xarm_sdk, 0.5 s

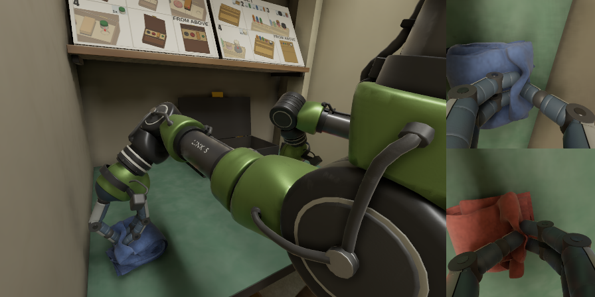R 461 -51 54, -1 17 -99, -7 98 17, 0, tips 0 -5 141, 12 8 145, -12 9 145. L 461 389 53, -2 17 -99, -8 98 17, 0, tips 0 6 141, 12 -9 144, -12 -9 144. Base. Camera 76 388 355, 82 -48 -31, -49 -87 4
right.set_servo_cartesian([460.7, -51.4, 53.6, 170.4, -0.1, -175.7])
right.set_gripper_position(0)
right.move_thumb(0.0, -5.0, 141.1)
right.move_index(11.5, 7.6, 144.8)
right.move_middle(-11.5, 9.1, 145.2)
left.set_servo_cartesian([460.6, 389.3, 53.2, 170.3, -0.2, -175.4])
left.set_gripper_position(0)
left.move_thumb(0.0, 6.4, 140.9)
left.move_index(11.5, -8.7, 144.5)
left.move_middle(-11.5, -9.1, 144.4)
base.move(0.0, 0.0, 0.0)

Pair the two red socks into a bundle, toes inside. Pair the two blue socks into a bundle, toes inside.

right.set_servo_cartesian([461.3, -53.3, 44.9, 170.0, 0.0, -175.9])
right.set_gripper_position(236)
right.move_thumb(0.0, -29.6, 146.1)
right.move_index(11.5, 29.1, 146.8)
right.move_middle(-11.5, 28.4, 147.2)
left.set_servo_cartesian([460.4, 387.5, 44.0, 170.1, -0.1, -174.8])
left.set_gripper_position(240)
left.move_thumb(0.0, 29.8, 145.1)
left.move_index(11.5, -29.1, 146.7)
left.move_middle(-11.5, -29.4, 146.5)
base.move(0.1, 0.1, 0.0)
